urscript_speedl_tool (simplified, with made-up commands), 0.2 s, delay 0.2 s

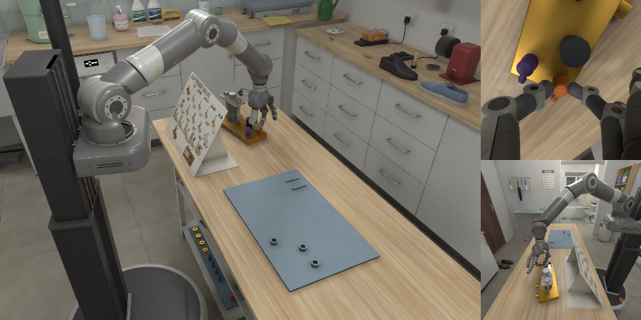R 83 863 1540, 2 100 4, 51 -4 86, 18, tips 0 -22 175, 30 106 172, 0 19 178, -30 94 176. Base. Camera 936, 0 57 82, 100 0 0

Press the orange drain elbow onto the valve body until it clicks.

speedl(in_tool([-0.003, 0.002, -0.038, 0.00, 0.00, 0.00]), a=5)
rq_move(203)
set_thumb([0.000, -0.033, 0.000])
set_index([0.000, 0.036, -0.029])
set_middle([0.000, 0.031, 0.000])
set_ring([0.000, 0.071, -0.035])
set_base([0.000, 0.000, 0.00])
